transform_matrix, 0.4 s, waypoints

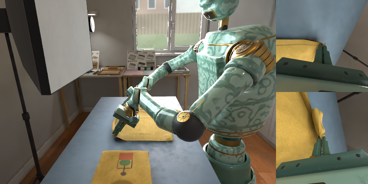R 575 -207 43, 72 0 -69, 68 -15 72, 4. L 576 120 41, 56 1 -83, 83 1 56, 3. Base. Camera 439 844 461, 4 -95 -30, -100 -3 -2
right matrix: 0.102 0.683 0.724 0.575 0.989 -0.147 -0.001 -0.207 0.106 0.716 -0.690 0.043; gripper: 0.004
left matrix: -0.013 0.831 0.557 0.576 1.000 0.009 0.009 0.120 0.003 0.557 -0.831 0.041; gripper: 0.003
base: 0.000 0.000 0.000

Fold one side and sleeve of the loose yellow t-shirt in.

right matrix: 0.172 0.656 0.735 0.547 0.967 -0.253 0.000 -0.207 0.186 0.711 -0.678 0.044; gripper: 0.006
left matrix: -0.014 0.793 0.609 0.569 1.000 0.010 0.009 0.121 0.001 0.610 -0.793 0.042; gripper: 0.000
